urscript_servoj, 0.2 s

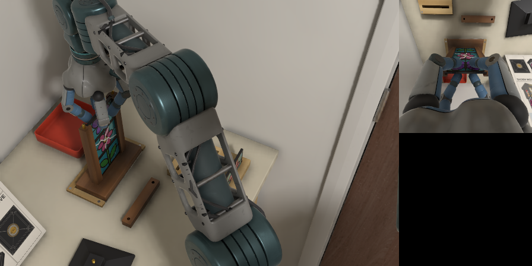R joints -14 25 28 78 -1 74 -73, 653 -42 204, 0 0 -100, 46 89 0, 30, tips 0 -25 157, 25 0 158, 0 25 158, -25 0 158. Torso joints 583. Base. Camera -13 368 1064, 43 -46 -77, -72 -69 1
servoj([-0.2390, 0.4278, 0.4864, 1.3656, -0.0100, 1.2922, -1.2772])
rq_move(207)
set_thumb([0.000, -0.025, 0.157])
set_index([0.025, 0.000, 0.158])
set_middle([0.000, 0.025, 0.158])
set_ring([-0.025, 0.000, 0.158])
set_torso([0.583])
set_base([0.000, 0.000, 0.0000])

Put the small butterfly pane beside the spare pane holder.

servoj([-0.2396, 0.4286, 0.4850, 1.3669, -0.0100, 1.2910, -1.2777])
rq_move(220)
set_thumb([0.000, -0.021, 0.157])
set_index([0.021, 0.000, 0.157])
set_middle([0.000, 0.021, 0.157])
set_ring([-0.021, 0.000, 0.157])
set_base([0.000, 0.000, 0.0003])
